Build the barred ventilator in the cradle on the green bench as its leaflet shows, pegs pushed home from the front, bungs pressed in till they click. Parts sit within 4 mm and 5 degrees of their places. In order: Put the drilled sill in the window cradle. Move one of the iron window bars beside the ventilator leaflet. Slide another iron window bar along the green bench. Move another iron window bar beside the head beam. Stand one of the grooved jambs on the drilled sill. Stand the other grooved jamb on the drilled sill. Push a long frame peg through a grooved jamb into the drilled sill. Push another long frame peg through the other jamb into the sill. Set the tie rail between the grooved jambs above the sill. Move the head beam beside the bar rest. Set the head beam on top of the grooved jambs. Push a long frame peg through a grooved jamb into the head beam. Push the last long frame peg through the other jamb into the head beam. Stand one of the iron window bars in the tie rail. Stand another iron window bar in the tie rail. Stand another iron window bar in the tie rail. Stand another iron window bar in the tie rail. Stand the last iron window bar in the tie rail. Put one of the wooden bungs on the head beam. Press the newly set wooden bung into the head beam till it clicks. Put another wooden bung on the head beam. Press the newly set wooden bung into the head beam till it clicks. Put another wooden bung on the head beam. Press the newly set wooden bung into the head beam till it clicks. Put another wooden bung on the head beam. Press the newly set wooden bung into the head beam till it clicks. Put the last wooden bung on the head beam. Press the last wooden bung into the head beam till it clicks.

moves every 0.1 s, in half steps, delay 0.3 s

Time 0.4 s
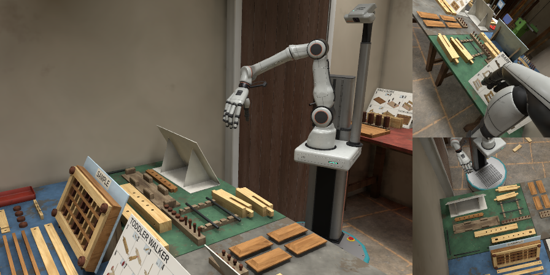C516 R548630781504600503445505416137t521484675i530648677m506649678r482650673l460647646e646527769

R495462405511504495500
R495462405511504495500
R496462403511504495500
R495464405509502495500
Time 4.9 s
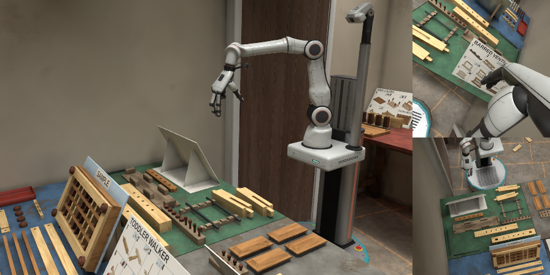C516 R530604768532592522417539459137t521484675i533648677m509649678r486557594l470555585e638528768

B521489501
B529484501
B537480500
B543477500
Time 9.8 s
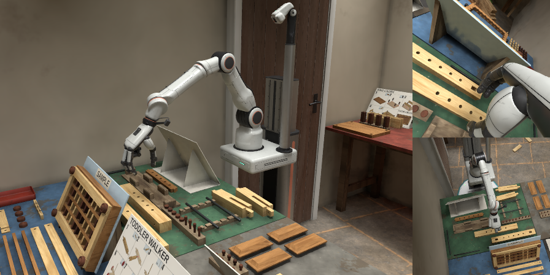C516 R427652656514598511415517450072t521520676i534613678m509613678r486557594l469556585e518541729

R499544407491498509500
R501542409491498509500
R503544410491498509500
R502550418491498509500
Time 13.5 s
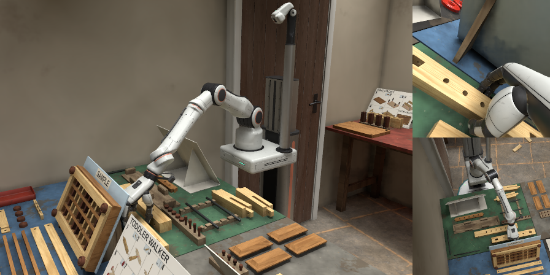C516 R427694609500600500416500445061t522525676i534608678m509607678r486557594l469556585e507574699

Ri500501500m500501500
Rt500506499i500497499m500495498r500500499
Rt501522495i499488497m500486496r500501496l501501497
Rt503536490i498480496m500480494r500500496l501501496
R500492502t503540488i498479495m499479493r500500496
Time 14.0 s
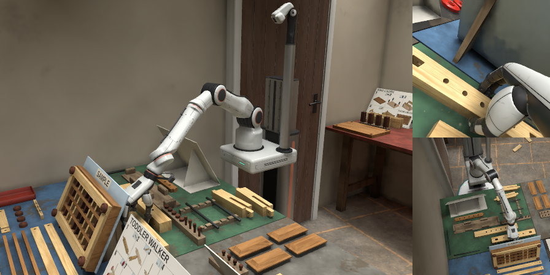C516 R427694609500600500416500446054t522529677i534605678m509605678r486557594l469556585e507574699

R502474502i498479495m499478493r499500496l501501496
R502448502500502500500m499479493r499500496
R500414504500502500500t504541487r500501496l501501497
R501398508502506498500r500501496l500501497
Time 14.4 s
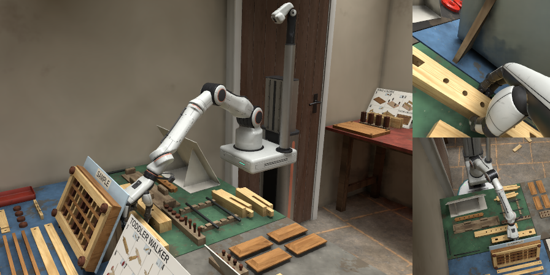C516 R427694609500600501416501446050t522531676i534602677m509602678r486557589l470557581e507574699

R503416523503518494500
R506442535505528491500r500501496l500501497
R505466543507534489500
R503474541507536493500r499502498l500501497
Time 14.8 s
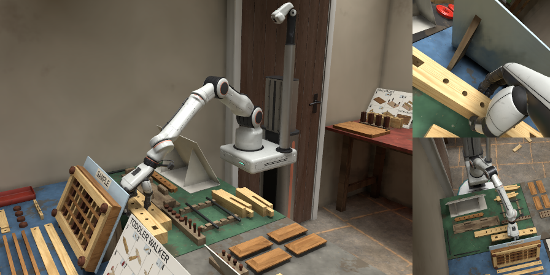C516 R427676611502600501413502452050t522531676i534602677m509602678r486558583l469558576e511565703

R505482543509536495500
R505484545507536495500r499502499
R505484545506536497500
R505484543506536497500
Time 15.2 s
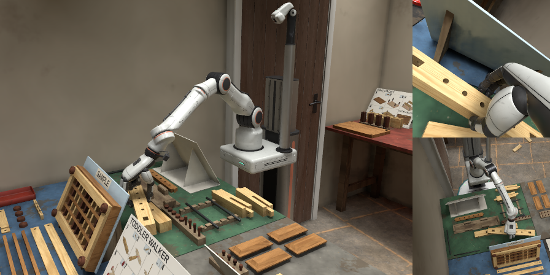C516 R429672619508600504404509473050t522531676i534602677m509602678r486559580l469560573e513562704

R507486543506536499500
R507488545506536499500
R507488545506536499500
R507488545504536500500
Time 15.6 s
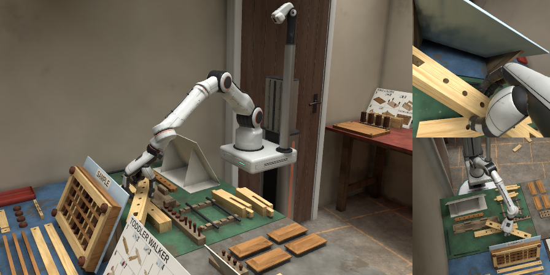C516 R430670628512599504401512501050t522531676i534602677m509602678r485561580l469560572e514560705

R509490545504536500500
R509492545504536500500
R507492545506536501500
R506492547506536501500
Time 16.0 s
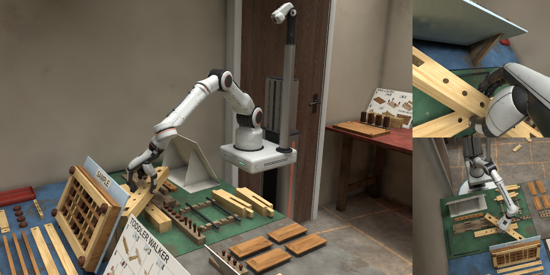C516 R432669637513599503405511528050t522531676i534602677m509602678r485561580l469560572e515559705

R505494545504536500500
R503494545504538500500
R501494542504536500500
R501496540504534500500
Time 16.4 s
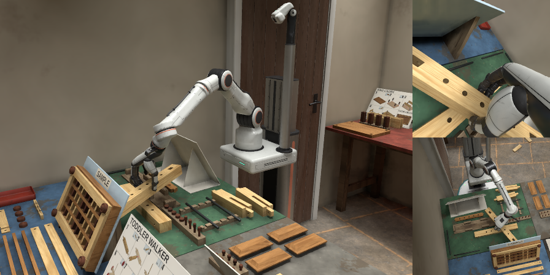C516 R433669648512599502418509557050t522531676i534602677m509602678r485561580l469560572e515558706

R501496528502520500500
hold
R500492502
hold
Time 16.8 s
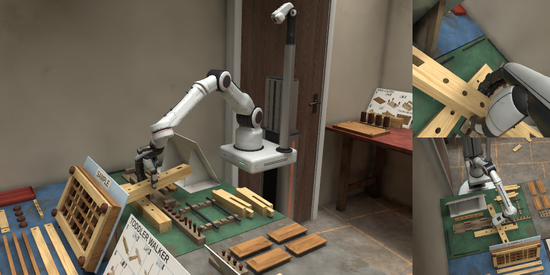C516 R434669655512599500433508574050t522531676i534602677m509602678r485561580l469560572e513559706

R499494506502504500500
R500494520502516500500
R500494534502530502500
R499496542502536502500
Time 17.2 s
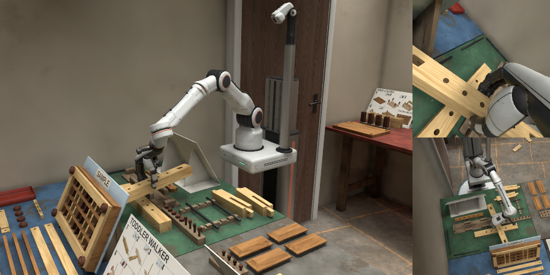C516 R434669655512599501433507574050t522531676i534602677m509602678r485561580l469560572e513559706

R499496544502536502500
R497496544502536502500
R497496542502536500500
R495498544504538500500
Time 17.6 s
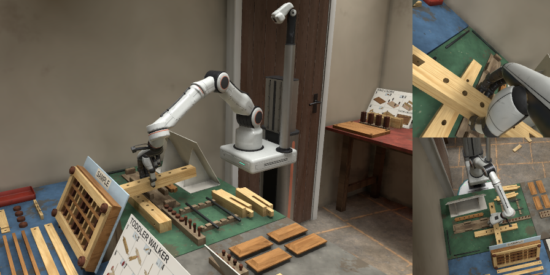C516 R433669662510599500451505587050t522531676i534602677m509602678r485561580l469560572e511561707

R495498544504538500500
R495498544504536500500
R493498543502536500500
R491498543502536500500
